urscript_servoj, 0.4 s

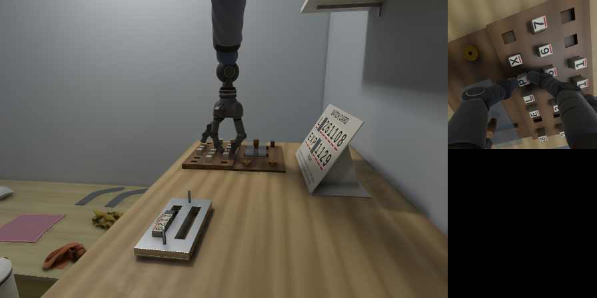R joints 90 68 -120 87 -60 1 38, 676 -674 848, 0 0 -100, 34 94 0, 63, tips 0 -18 177, 15 17 179, -15 118 160. Torso joints 836. Base. Camera -299 -848 1122, 94 18 -27, 19 -98 -1
servoj([1.5678, 1.1897, -2.0890, 1.5102, -1.0497, 0.0228, 0.6709])
rq_move(149)
set_thumb([0.000, -0.018, 0.177])
set_index([0.015, 0.017, 0.179])
set_middle([-0.015, 0.118, 0.160])
set_torso([0.836])
set_base([0.000, 0.000, 0.0000])

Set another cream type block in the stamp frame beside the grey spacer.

servoj([1.5733, 1.1925, -2.0869, 1.5138, -1.0569, 0.0221, 0.6710])
rq_move(174)
set_thumb([0.000, -0.014, 0.176])
set_index([0.015, 0.010, 0.176])
set_middle([-0.015, 0.119, 0.160])
set_base([0.000, 0.000, -0.0004])
